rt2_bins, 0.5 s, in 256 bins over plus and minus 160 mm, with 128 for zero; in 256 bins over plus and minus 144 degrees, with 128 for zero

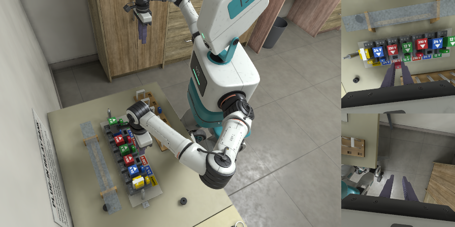R 334 -390 193, 0 0 -100, 25 -97 0, 31. L 429 233 103, -1 -1 -100, 26 -97 0, 21. Base. Camera 478 678 952, -20 -57 -80, -97 21 10

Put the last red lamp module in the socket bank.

0 128 128 128 128 128 128 194 136 138 111 128 128 128 234 128 128 128
